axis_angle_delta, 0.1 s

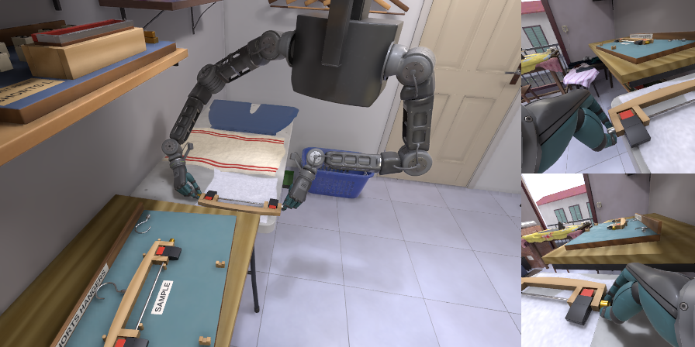R 402 -374 756, -22 63 -74, 95 32 -1, 3, tips 15 35 124, 16 60 126, 7 44 63, -10 42 56. L 276 -41 756, 16 -39 -91, -94 -35 -1, 4, tips 15 -33 125, 16 -59 126, 7 -45 62, -10 -43 55. Base. Camera 1095 288 1500, -73 -39 -56, -50 87 4

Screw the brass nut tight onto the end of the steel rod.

right position: 0.0 0.0 0.0; gripper: 0.0; thumb: 0.1 1.2 -0.4; index: 0.2 -1.2 -0.4; middle: 0.0 0.0 0.0; ring: 0.0 0.0 0.0
left position: 0.0 0.0 -0.2; rotation: 0.37 -0.93 0.00 22.2; gripper: 0.0; thumb: 0.1 -1.3 -0.4; index: 0.2 1.1 -0.4; middle: 0.0 0.0 0.0; ring: 0.0 0.0 0.0
base: 0.0 0.0 0.0
